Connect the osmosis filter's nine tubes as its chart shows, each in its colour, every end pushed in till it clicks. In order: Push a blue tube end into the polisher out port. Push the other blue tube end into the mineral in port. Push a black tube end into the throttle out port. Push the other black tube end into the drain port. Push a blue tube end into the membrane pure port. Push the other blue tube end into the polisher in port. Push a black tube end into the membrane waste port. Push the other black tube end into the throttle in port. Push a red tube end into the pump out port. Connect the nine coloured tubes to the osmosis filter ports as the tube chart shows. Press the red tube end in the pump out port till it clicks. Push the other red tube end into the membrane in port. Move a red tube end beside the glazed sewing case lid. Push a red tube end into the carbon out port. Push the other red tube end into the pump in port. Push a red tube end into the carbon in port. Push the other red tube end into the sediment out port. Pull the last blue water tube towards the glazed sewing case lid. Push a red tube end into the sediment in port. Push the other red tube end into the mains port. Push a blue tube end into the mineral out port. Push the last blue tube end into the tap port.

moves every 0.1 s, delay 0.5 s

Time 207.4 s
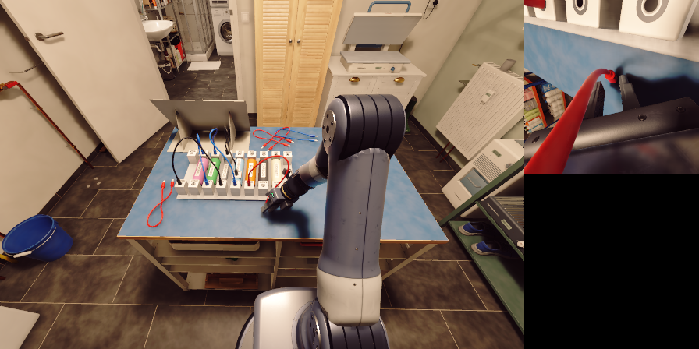C548 R506671354444583498576553537025e541548314

hold
hold
R501496499501500500500
R501491500502500500500
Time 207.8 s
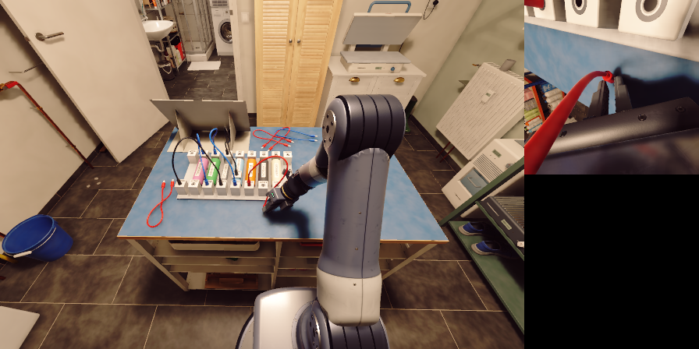C548 R506671354444583498576553537012e541548314

R502482501504500501500
R504474503507499501500
R506467507509498501500
R506463512511497501500
R507463520514495501500
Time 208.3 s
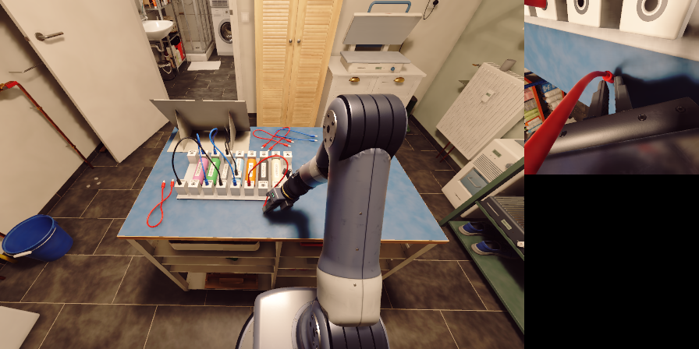C548 R506670354444583499576552538012e541547314

R509466527515493501500
R510471534514491502500
R509476538514489501500
R507482541514488501500
